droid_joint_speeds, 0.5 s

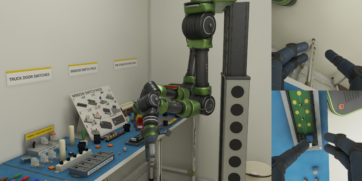R joints -55 4 100 -38 -90 -112, 384 91 76, 0 0 -100, -95 30 0, 25, tips 0 -22 145, 12 21 147, -12 20 147. L joints 48 -11 115 -32 -80 -127, 271 521 72, 0 0 -100, -22 98 0, 29, tips 0 24 145, 12 -23 146, -12 -23 146. Torso joints 668. Base. Camera 125 1670 545, 17 -97 -16, -98 -17 -1

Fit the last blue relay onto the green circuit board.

[0.37, -0.26, 0.38, -0.04, -0.01, 0.02, 0.93, 0.000, 0.019, -0.006, 0.000, -0.015, -0.006, 0.000, -0.014, -0.006, 0.00, 0.00, 0.00, 0.00, 0.00, 0.00, 0.77, 0.000, 0.000, 0.000, 0.000, 0.000, 0.000, 0.000, 0.000, 0.000, 0.000, 0.000, 0.000, 0.000]
